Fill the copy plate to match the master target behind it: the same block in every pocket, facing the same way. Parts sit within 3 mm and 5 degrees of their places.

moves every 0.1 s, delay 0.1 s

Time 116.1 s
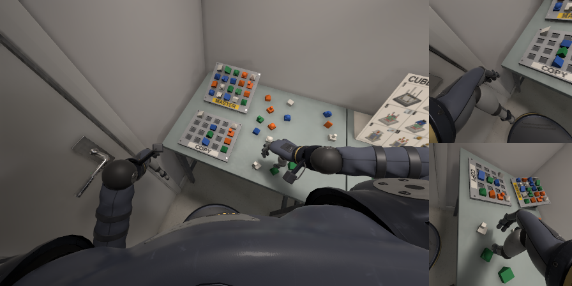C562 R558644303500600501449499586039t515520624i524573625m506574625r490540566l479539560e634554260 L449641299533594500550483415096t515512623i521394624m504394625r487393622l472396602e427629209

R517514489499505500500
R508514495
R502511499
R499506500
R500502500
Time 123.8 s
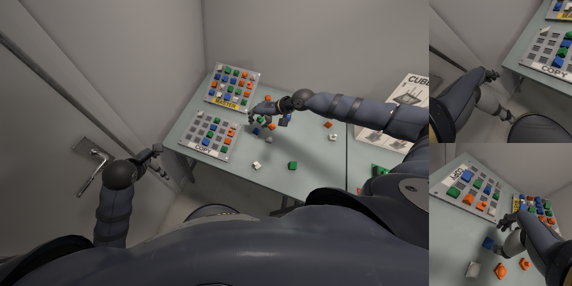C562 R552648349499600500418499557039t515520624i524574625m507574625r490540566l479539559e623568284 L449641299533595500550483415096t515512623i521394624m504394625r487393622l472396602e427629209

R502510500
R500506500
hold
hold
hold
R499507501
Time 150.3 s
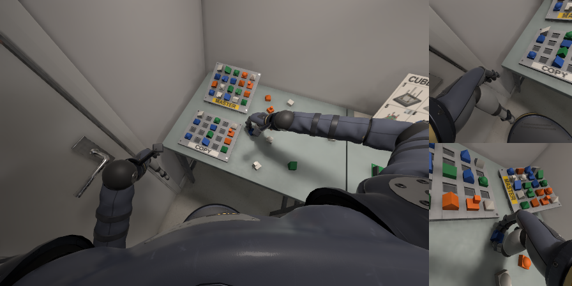C562 R547660349500600500454500589026t515526624i524567625m506566626r490540566l478539560e619577286 L449641299533595500550483415096t515512623i521394624m504394625r487393622l472396602e427629208

R500495500t501509498i499497499m500496498r500501498l501500498
R500488500t501516496i499494498m500493497r501500497
R500481500t501517495i499493498l501500497
R499476500i499492498m499492497r500500497e505486501
R493475501500503500500r500500497l501500498
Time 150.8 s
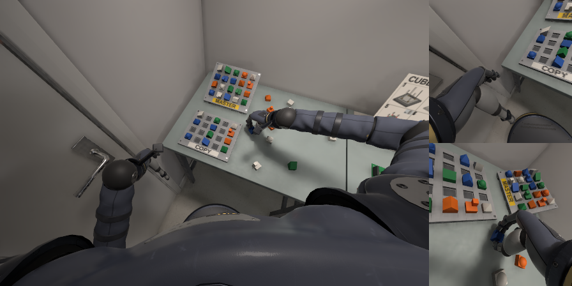C562 R547655349500600500454500589023t515527624i524566625m507565625r490540564l479539557e620575285 L449641299533595500550483415096t515512623i521394624m504394625r487393622l472396602e427629208

R485478502499507500500m499491497r500500497l501500498
R470484505499513500500r500500497l500500498
R455489508500519500500
R443494509500523499500m500492497r500501497l500500498
R436497510500526499500e434532540
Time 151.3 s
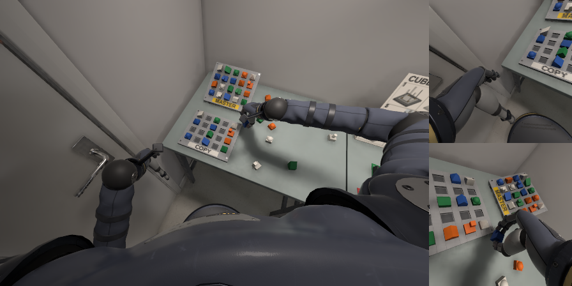C562 R534644351499600500472500596023t515527624i523566625m506565625r490540559l479540554e613578293 L449641299533595500550483415096t515512623i521394624m504394625r487393622l472396602e427629209

R433499511500528500500e423529537
R434499511500528500500r499501499l500501499e417525530
R440501509501526499500e420519521
R449502507501522499500e429512512
R464504505500515500500r500501499l500501499
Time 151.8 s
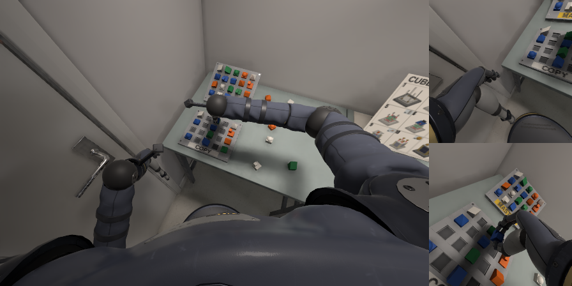C562 R500644357500600500522500598023t515528624i523566625m506565625r490541557l479540552e574592311 L449642299533595500550483415096t515512623i521394624m504394625r487393622l472396602e427629208

R478508503500509500500
R491514501
R498518500
R500517500
R500514500
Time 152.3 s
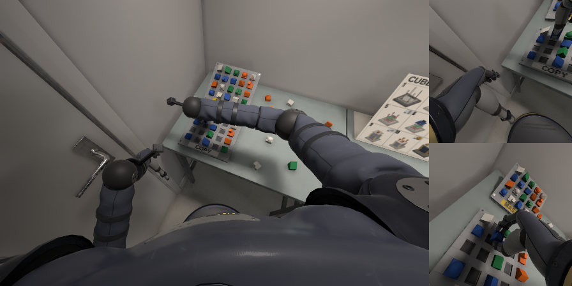C562 R489651359500600500537500593023t515528624i523566625m506565625r490542556l478541551e557597311 L449642299533595500550483415096t515512623i521394624m504394625r487393622l472396602e427629208

R500509500
R500505500
hold
hold
hold
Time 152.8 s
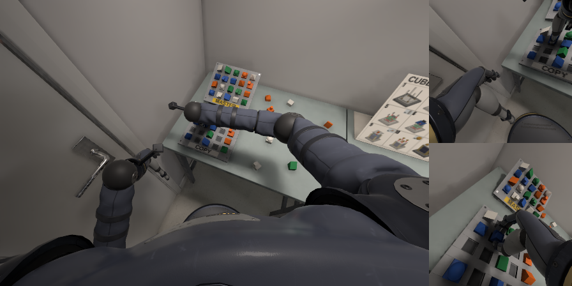C562 R489654359500600500537500593023t515528624i523566625m506565625r490542556l478541551e557598310 L449642299533595500550483415096t515512623i521394624m504394625r487393622l472396602e427629208

R500503500501500500500
R500505500
R500506500501500500500
R500506500
R499506500
R499505500t500512497i500494499m500494498r500501500
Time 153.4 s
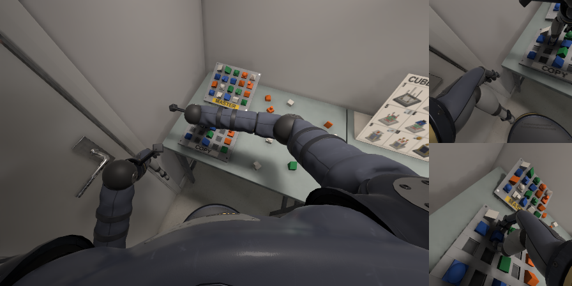C562 R489657360500600501537499593023t515527624i523566625m506565625r490542556l478541551e556599309 L449642299533595500550483415096t515512623i521394624m504394625r487393622l472396602e427629208

Rt500504499i500498499m500498499
R501501501t500499500i500501500m500501500r500499500
Rt500498500i500502500m500502500r500499500
Rt500497500i500503500m500503500
hold
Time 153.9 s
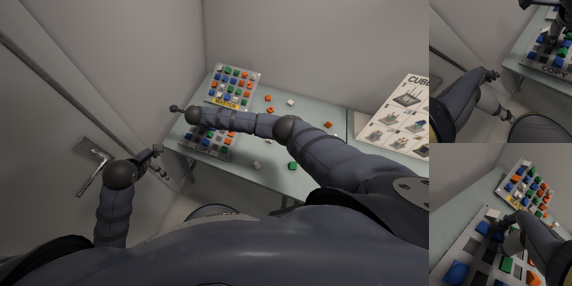C562 R489658360500600501537499593027t515525624i524568625m506567625r490542556l478541551e556600309 L449642299533595500550483415096t515512623i521394624m504394625r487393622l472396602e427629209

hold
R500495500e502496503
R500488500e503493505
R500479500m500502500r500500502l500499501
R501474499500499500500t500497500i500503500m500505500r500500503l500500502
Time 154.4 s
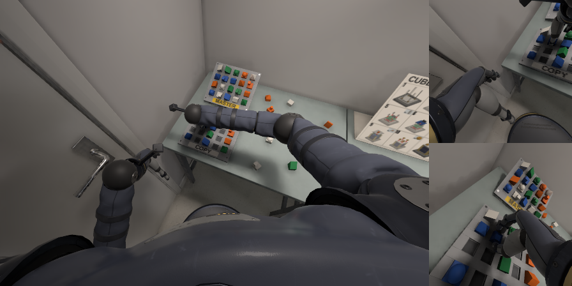C562 R489655360500600501537499593031t515524624i524569625m506569625r490542556l478541551e557597311 L449641299533595500550483415096t515512623i521394624m504394625r487393622l472396602e427629208

R505476496500497500500i500504500r500499503l500499503
R511481491500495500500r500497504l501497504
R520487482500490500500r500499505l501498505
R530493473500485500500r500500504e547495494
R538497465499481500500t500499500r500501503l500501503e558492489
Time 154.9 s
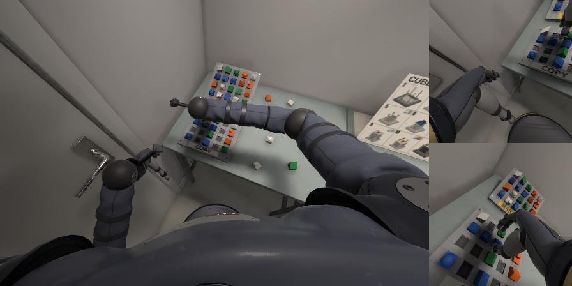C562 R496644354500600502525498597038t515521624i524573625m506574625r490540563l479538557e572594310 L449642299533594500550483415096t515512623i521394624m504394625r487393622l472396602e428629208

R542499460499479500500r500500502e564489482
R544500458499478500500r500500502e565486476
R544500458499478500500e563481472
R543501459499478500500e561476467
R543500459499477500500
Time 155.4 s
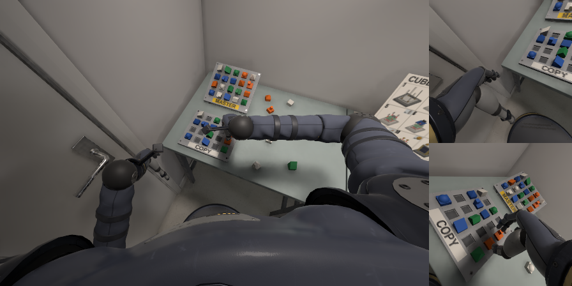C562 R518643331499600501485499599039t515520624i524573625m506574625r490540566l478539559e606585296 L449641299533594500550483415096t515512623i521394624m504394625r487393622l472396602e427629209

R544501459499477499500
R543502459499478499500
R539503463499481500500
R533505469500483501500
R524510478500488500500
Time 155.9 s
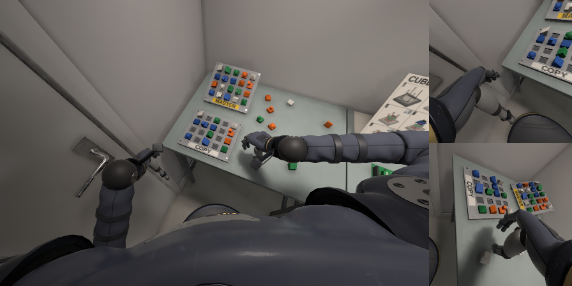C562 R541644310500600500448500585039t515520624i524573625m506574625r490540566l478539559e629566272 L449641299533594500550483415096t515512623i521394624m504394625r487393622l472396602e427629209

R515514487499493500500
R506514495499497500500
R501511499
R500506500500500500500
hold
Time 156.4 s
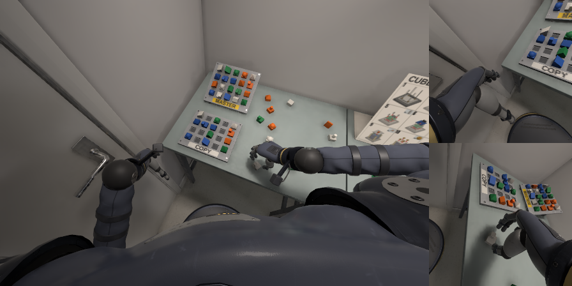C562 R546650304500600500440500580039t515520624i524573625m506574625r490540566l478539559e631565268 L449641299533595500550483415096t515512623i521394624m504394625r487393622l472396602e427629208

R500500500
hold
R500501501
R500507501
R499514500500501500500
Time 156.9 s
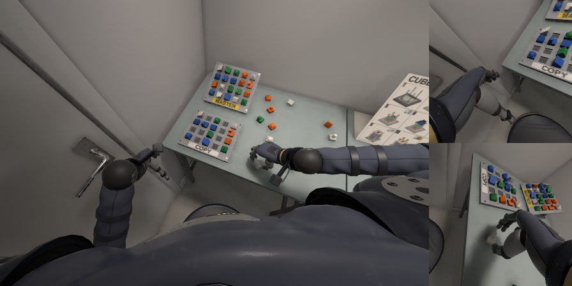C562 R546651305500600500440500580039t515520624i524573625m506574625r490540566l478539559e631565269 L449641299533595500550483415096t515512623i521394624m504394625r487393622l472396602e427629209

R499517500
R500516500t500503500i500497500m500496500
R500512500t500507500i500493500m500493500
R500508500t501504500i500499500m500498500r500500499
R500504500t500500501i500499500m500498500r499500500
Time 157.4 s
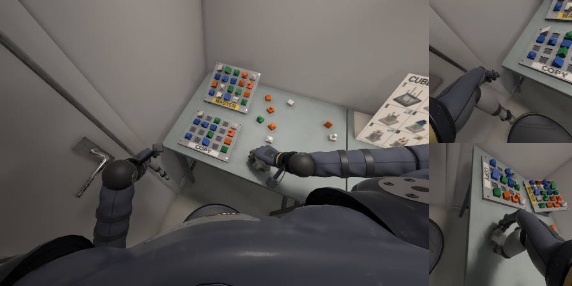C562 R546659305500600500440500580030t515524624i524569625m506569625r490540566l478539559e629570270 L449641299533595500550483415096t515512623i521394624m504394625r487393622l472396602e427629208

Rt500502500i500496500m500495500
Rt500503500i500496500m500495500r500500501
Rt500504500i500496500m500496500
R500499500i499500500m500499499
R500494500t501510498i499497499m500496498r500500498l501500498
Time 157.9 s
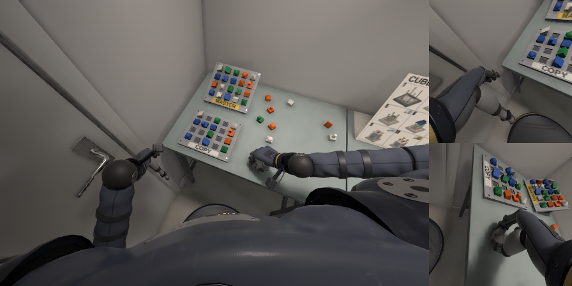C562 R546660305500600500440500580026t515525625i524566625m506566626r490540566l478539559e629570270 L449641299533595500550483415096t515512623i521394624m504394625r487393622l472396602e427629209

R500489500t501516495i499494498m500493497r500500497
R500481500t501516495i499493498m499492497r500500497l501500497
R499476500500499500500t501516496i499491498m499491497r500500497
R496475502500496500500r500500497l500500498
R491478505500492500500r500500497l500500498
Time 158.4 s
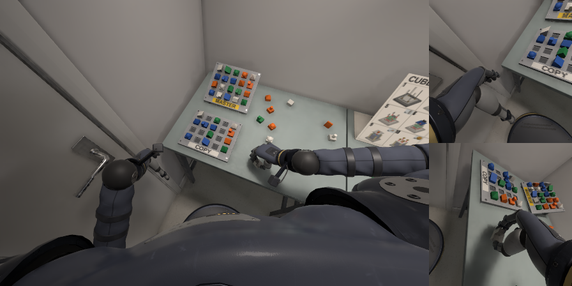C562 R546651305500600500439500579023t515527624i523566625m506565625r490540562l479539556e631565268 L449641299533595500550483415096t515512623i521394624m504394625r487393622l472396602e427629209

R482484509500484500500r500500497l500501498e496496513
R475490512499477500500
R468494516500471500500r500501497l500501498
R464497517500467500500
R462498518500465500500
